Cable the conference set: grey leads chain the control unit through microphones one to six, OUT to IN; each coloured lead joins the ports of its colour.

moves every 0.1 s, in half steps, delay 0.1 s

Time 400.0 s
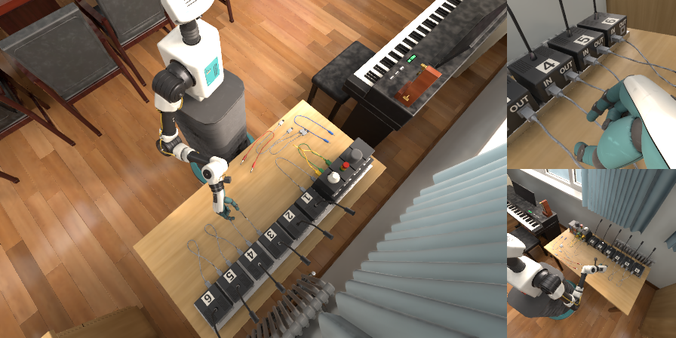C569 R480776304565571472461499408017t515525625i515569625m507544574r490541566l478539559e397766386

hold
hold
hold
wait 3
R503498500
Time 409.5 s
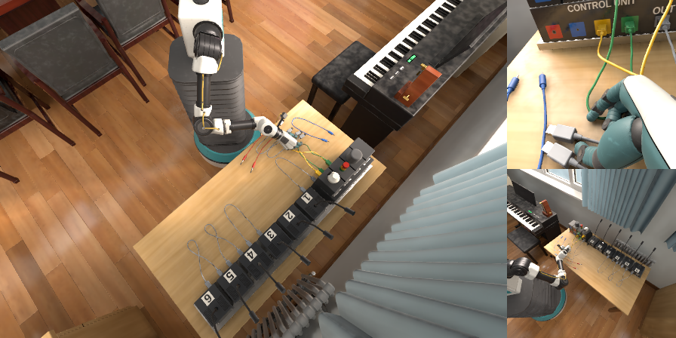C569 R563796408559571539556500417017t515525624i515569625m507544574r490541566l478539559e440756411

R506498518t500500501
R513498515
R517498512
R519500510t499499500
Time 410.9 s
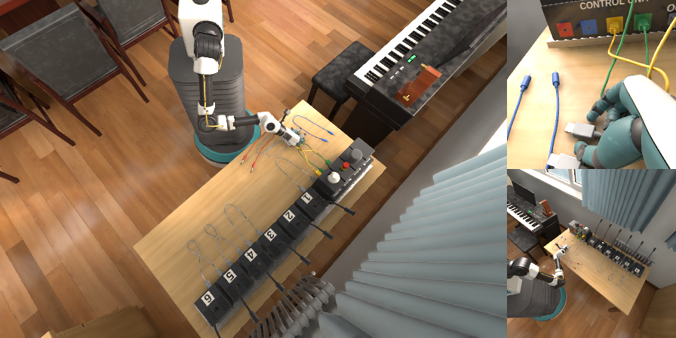C569 R567796413559571539556500417014t516526625i515567625m507544574r490541566l478539559e444761417

Rt499505500i500496500
Rt499505500i500496500
Rt499505500i500496500
Rt498505500i500495500
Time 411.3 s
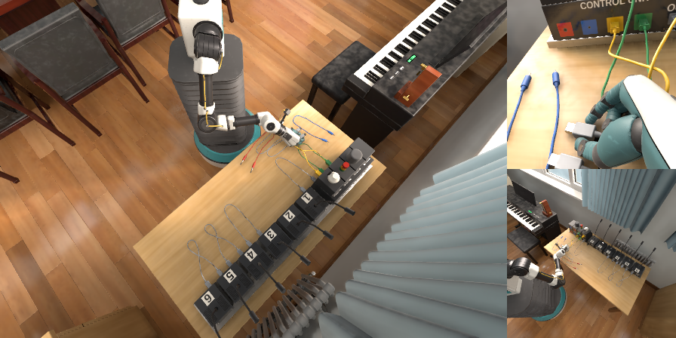C569 R567796413559571539556500417008t517531625i516563625m507544574r490541566l478539559e444761417

Rt499502499i500499500
Rt499513496i501489496m500500499r500500499l501501499
Rt501522492i504479492m500500497r500500497l501501497
Rt502528489i505473489
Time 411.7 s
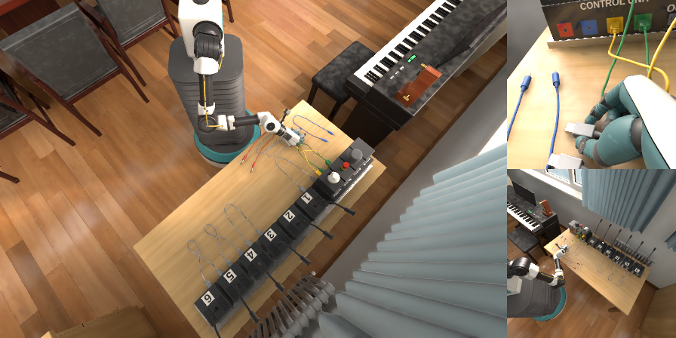C569 R567796413559571539556500417005t516533625i515561625m507544574r490541565l479539559e444761417

Rm500500497r500500497l501500497
R500488502m500500497r500500497
R500474500m500500497l500500498
R496440498500506500500t501524491i504478491m500500497r500500497l500500498
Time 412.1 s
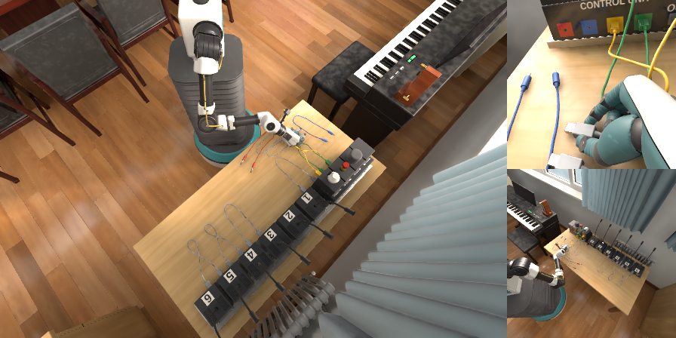C569 R567795413559571539555500417004t516533625i515560625m507544570r490541561l479540555e444761416

R489406493500518502500t501516495i503485495m500500497l500500498
R485376487498532500500t500513496i502488496m500500497r500501497l500501498
R480366484498542500500t501516495i503485495m500500497l500501498
R476362476500550500500t501519494i502482494m500500497r500501498
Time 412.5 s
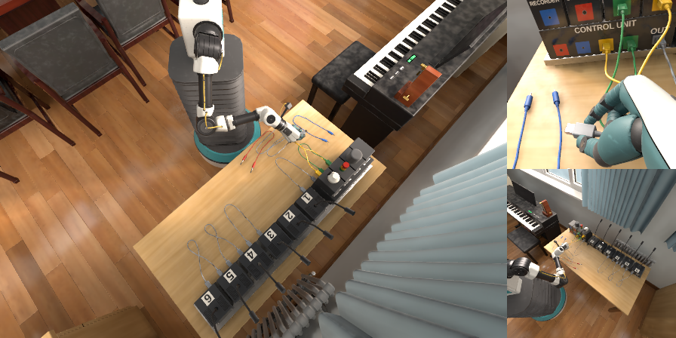C569 R565778410563571531544500410004t516533625i516561626m507544566r490541558l479540553e445755408

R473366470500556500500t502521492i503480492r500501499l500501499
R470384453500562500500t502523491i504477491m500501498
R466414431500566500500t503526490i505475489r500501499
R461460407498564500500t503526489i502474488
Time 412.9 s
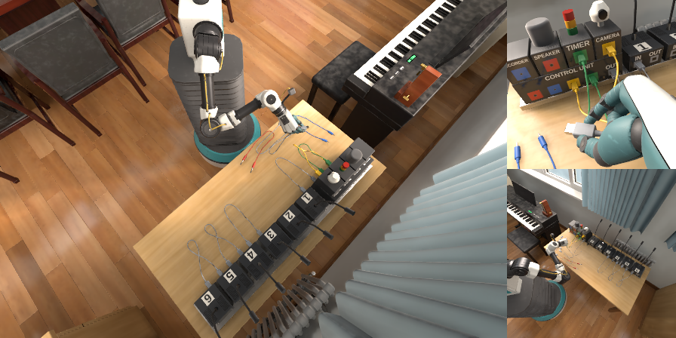C569 R560755402570571506508500400003t514535624i521561626m507545563r490542556l478541551e454752403

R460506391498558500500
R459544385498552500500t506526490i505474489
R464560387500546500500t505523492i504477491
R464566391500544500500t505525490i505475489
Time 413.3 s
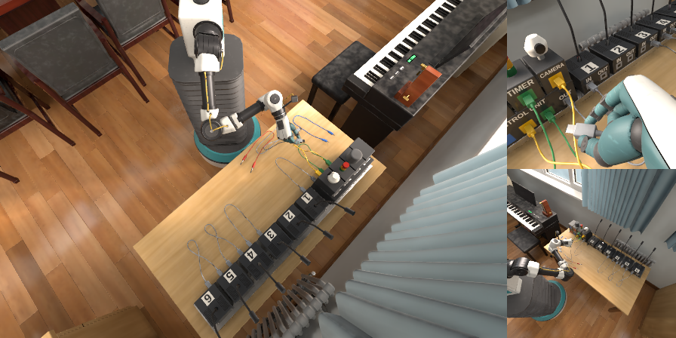C569 R552757381568571480472500404004t515534624i515561626m507545562r490543556l478541551e452739392

R466568391500542500500t503527489i505474489
R466570393500540500500
R468570390500540500500
R472570390500540500500
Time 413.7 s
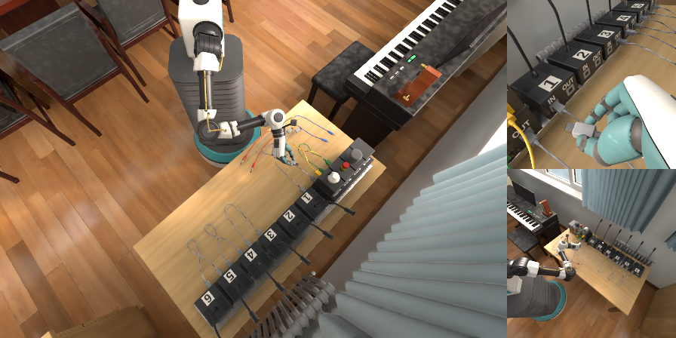C569 R546771359560571463447500415004t516534625i515561626m507545562r490543556l478541551e451739392

R478568392498538500500
R495560402498530500500
R517546420500518500500
R531528445500508500500
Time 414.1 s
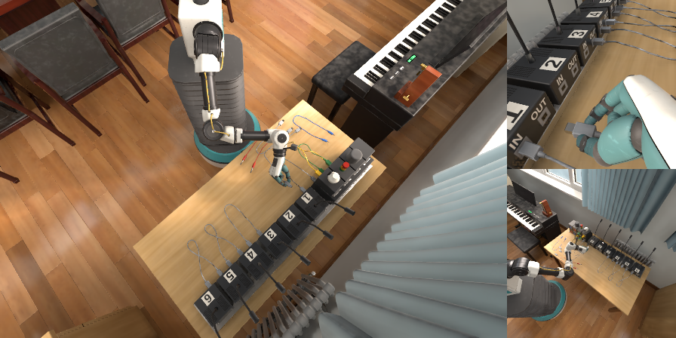C569 R543783338550570450430500429004t516534625i515561626m507545562r490543556l478541551e460747399

R531512467
R521500484
R512494495t502523491i504477491
Rt501516495i503485495r499501499l500501499
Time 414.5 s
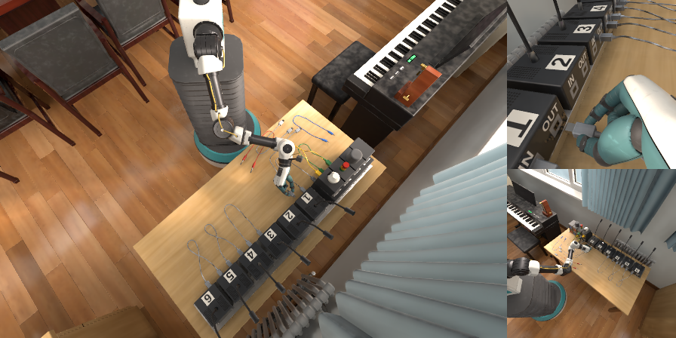C569 R548787331549571449428500430004t516534625i515561626m507545562r490543556l478541551e468749402

Rt500513496i502487496
R498496502
hold
R500496498502498502500
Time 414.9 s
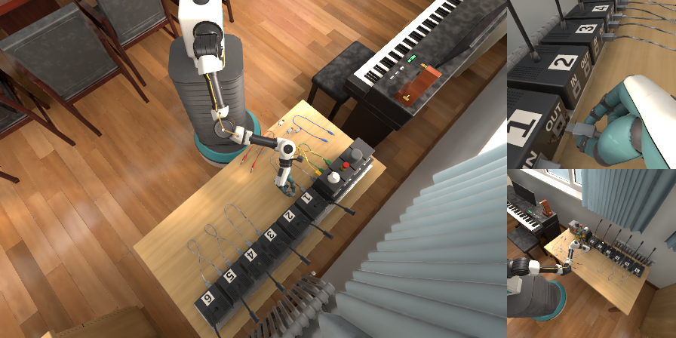C569 R548786331549570449428500430005t515533625i515561626m507545562r489543555l478542550e468749402

R504496496
R505494491504498502500
R507496491504500500500
R507494491504500500500
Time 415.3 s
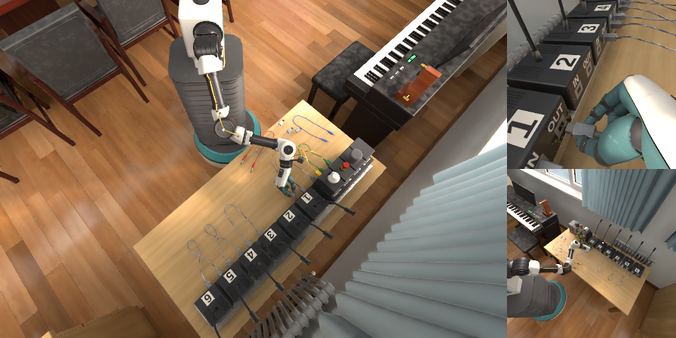C569 R549787330549572451429501430005t515533625i515561626m507545562r489543555l478542550e469748401

R507496493
R506496495
R506496497
hold
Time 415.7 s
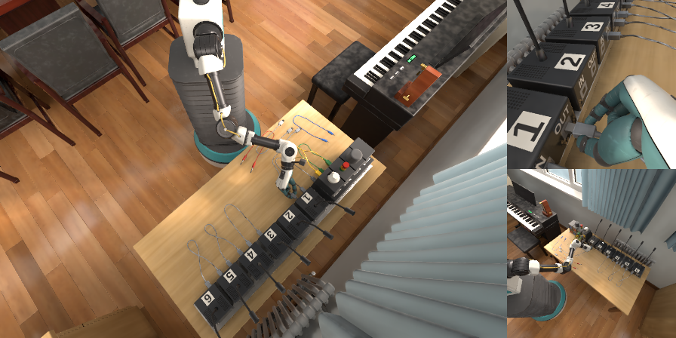C569 R550786328549573452429502430005t515534625i515561626m507545562r489543555l478542550e471748402

R502496500t502516495i503484495l501499501
Rt502518494i503482493
Rt503521493i504479492
Rt503523491i504477490
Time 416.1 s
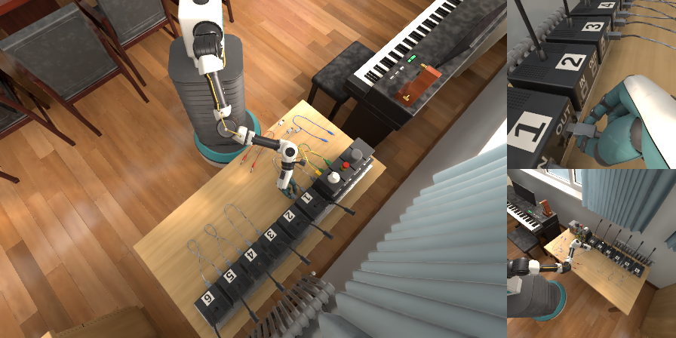C569 R550786328549573452429502430004t515534625i515561626m507545562r489543555l478542551e472748402

Rt504527489i505473488
R502496500500504498500t504528488
R504496502502512498500
R506496499504514496500
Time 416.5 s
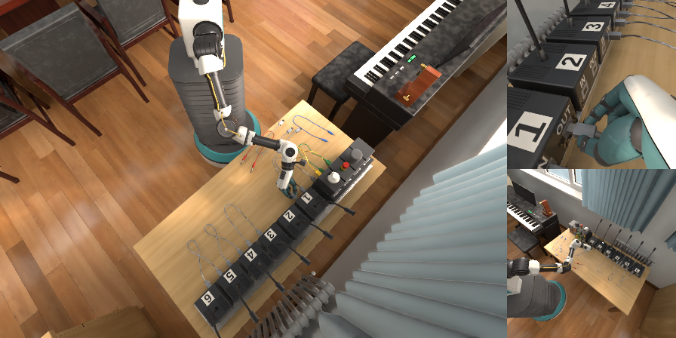C569 R550786328549573451428502431004t515534624i515561626m507545562r489543555l478542551e473748403

R508494497504514496500
R508494495503512494500
R509496493503512494500
R511496491503514494500
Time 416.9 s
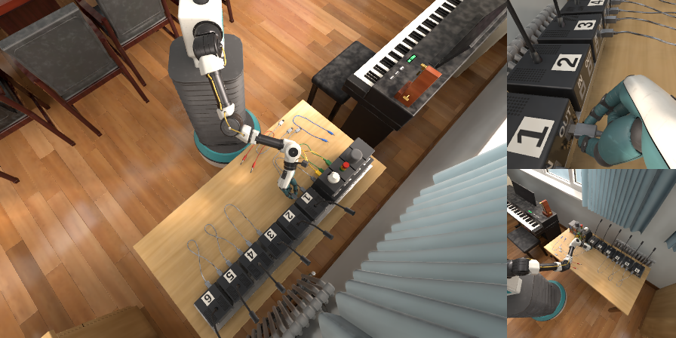C569 R551786328546572449422506438004t514534624i515561626m507545562r489543555l478542551e478748404

R513496491503514494500
R515496491503514494500
R515496491503514494500t509526489
R515496491503512494500
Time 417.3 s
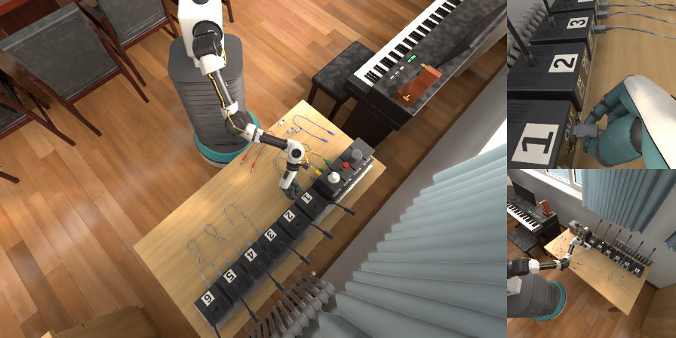C569 R552786327544572447417510445003t510536623i515562626m507545562r489543555l478542551e484747407

R513496491501508494500t508526490
R511498493502506496500
hold
hold
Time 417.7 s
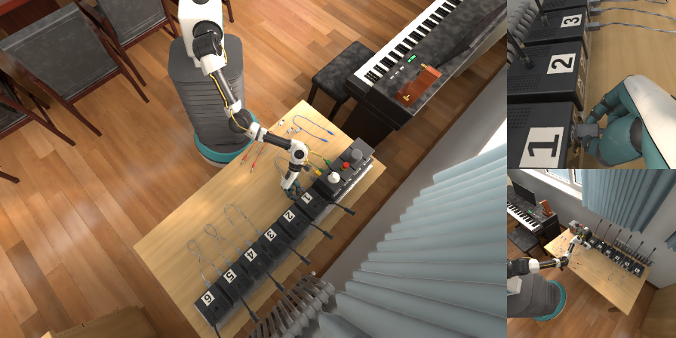C569 R553786326542572446414514451002t509536623i515562626m507545562r489543555l478542551e488746407

hold
R511498491
R513498489
R513498489
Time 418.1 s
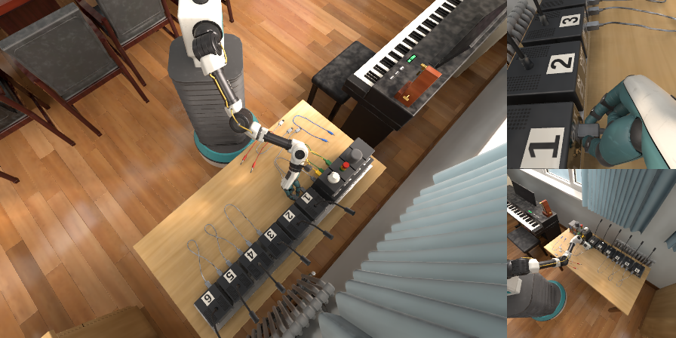C569 R554786326542573446414514451002t508537623i515562626m507545562r489543555l478542551e488746408

R511498489498498498500
hold
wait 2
R505498493t505513496i502485495
R500498498500500500500t501500500i500499500
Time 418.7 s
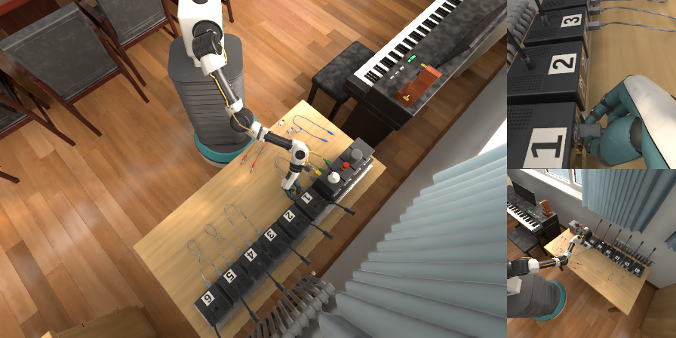C569 R554786326543572446414514451002t507537623i515562626m507545562r489543555l478542551e489745407

R496498498t501498500i500502500
R494494501t501496500i500504500
R489482509t503490500i500508499m500500502r500499502l500499502
R482464520t507490501i500505500m500497504r500498506l501497503
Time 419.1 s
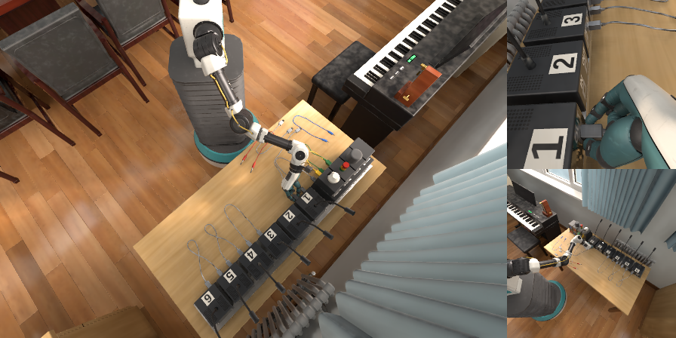C569 R554786325542573446414514451008t507532623i515566626m507545562r489543556l478542551e486746406

R469448535498498500500t507493501i500502500m500498507r500499504l501498505
R460436550498494500500t505498501m500499507r501497504l500499503
R464446572498480502500m499500506r501498504l500500502
R476466595498462504500m499501504l501500502
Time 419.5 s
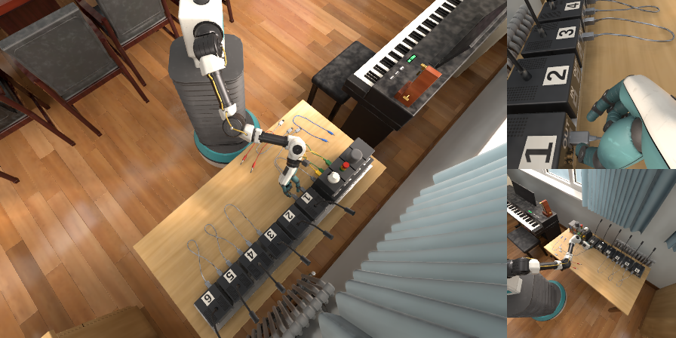C569 R548776332544572446415513449017t514524624i515570626m507543570r490540562l478539556e472744399

R490488609498448504500m500500502r500500502l501500502
R498500615496440504500m500501502r500500502
R504504614496438502500l500500502
R506504614496436502500r499501501
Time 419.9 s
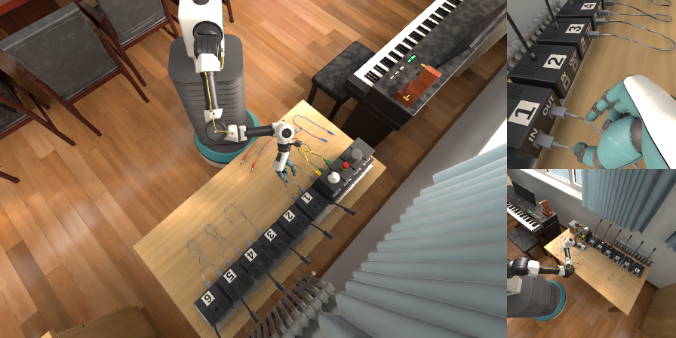C569 R546774352557572461436510424017t515524624i515570626m506543574r491539565l479539558e454739392

R508502612496436502500
R510500612496436502500r500501501
R512500611496436500500
R512502613496436500500
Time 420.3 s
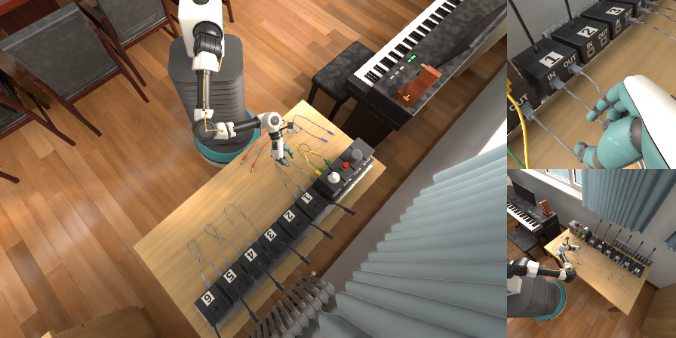C569 R548775374567572485472507404017t515524624i515570626m506544574r490540566l479539559e445732388

R512506611496436498500
R512510611496438498500
R512514609496438498500
R512518607496438496500
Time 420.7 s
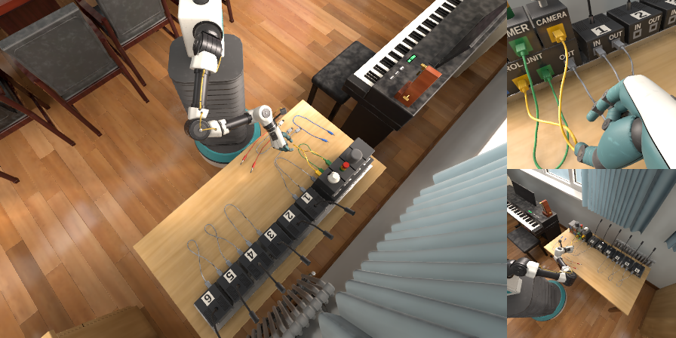C569 R550776395569572511512504401017t515524624i515570626m506544574r490541566l479539559e437736392

R513522597496444496500
R512526583496452496500
R509526559498468498500
R505524534500482498500
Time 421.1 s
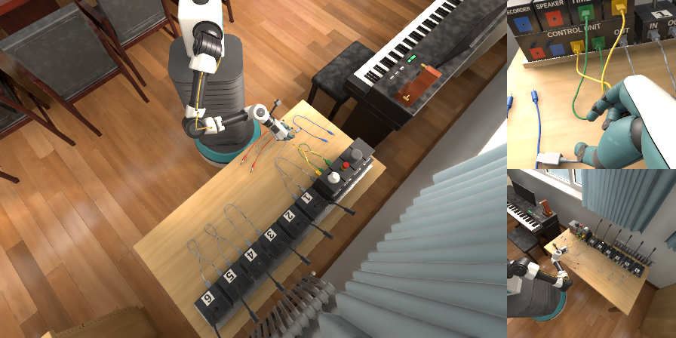C569 R551781414562571532545500411017t515524624i515570626m506544574r490541566l479539559e432747403

R503518516500492500500
hold
hold
hold
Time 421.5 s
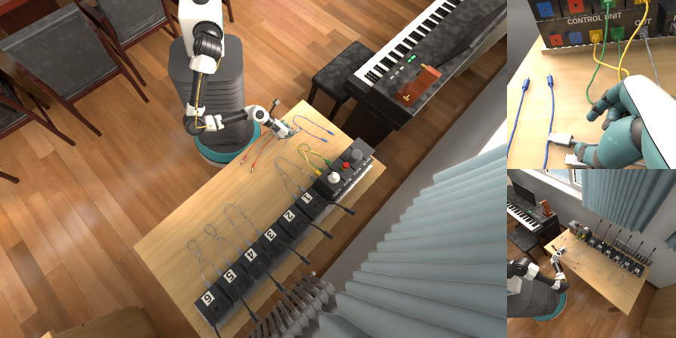C569 R552784416561571535550500413017t515524624i515570626m506544574r490541566l479539559e431750406

R511506507500498500500
R523516512500496500500
R538528521500494500500
R547536526500492498500
